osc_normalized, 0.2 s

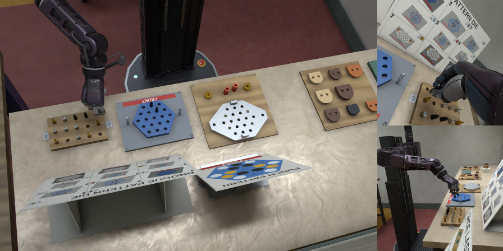R 427 -385 910, 8 -3 -100, 95 -31 9, 2, tips 13 31 104, 20 46 105, 5 44 105, -8 33 50, -18 33 45. Base. Camera 964 -362 1908, -38 20 -90, 29 95 9

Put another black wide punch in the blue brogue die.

[0.007, 0.293, -0.002, -0.003, -0.001, 0.127, 1.00, 0.000, 0.013, 0.000, -0.006, -0.011, -0.001, 0.001, -0.008, -0.002, -0.006, 0.006, -0.007, 0.000, 0.000, 0.000, 0.000, 0.000, 0.000]
